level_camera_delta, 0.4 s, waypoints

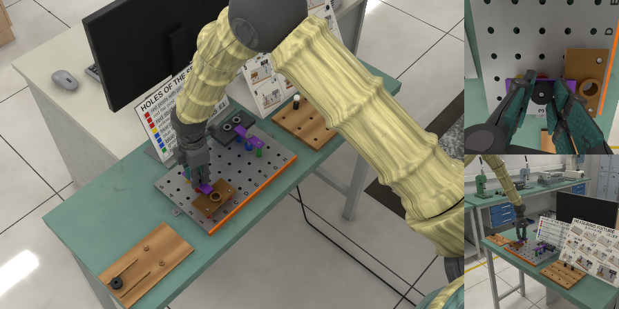R -123 1125 801, 0 100 0, 49 0 -87, 25. Camera 1212, -2 79 61, 100 3 0

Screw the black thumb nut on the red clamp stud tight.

R501501499500505500515
